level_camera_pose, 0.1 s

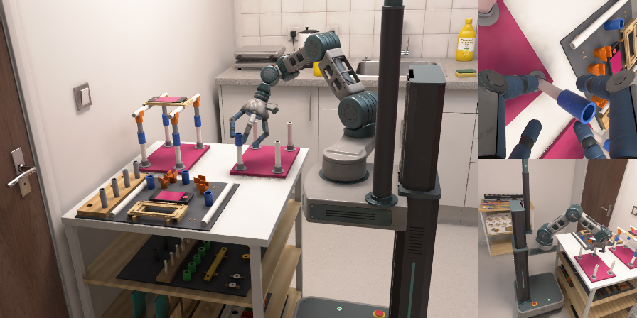R -15 641 1779, -42 81 -41, -90 -40 14, 72, tips 0 -45 157, 45 0 158, 0 46 157, -45 0 157. Base. Camera 1578, -2 38 93, 100 6 0
R496660695458581459410460514072t500500500i500500500m500500500r500500500 B500500500

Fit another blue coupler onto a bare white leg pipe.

R496659695457581459410460514072
